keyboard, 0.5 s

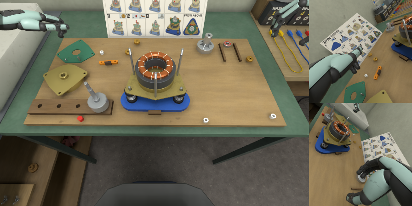R 304 214 294, 0 100 0, -81 0 58, 45, tips 12 11 104, 20 68 105, 6 68 105. L -262 268 325, 24 97 2, -48 14 -87, 0, tips 54 -80 67, 19 -67 88, 4 -71 94. Base. Head 0 46. Camera 1239, 0 87 49, 100 0 0

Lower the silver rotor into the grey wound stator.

R> x1 L> d83 f14 s37 k8 q12 l40
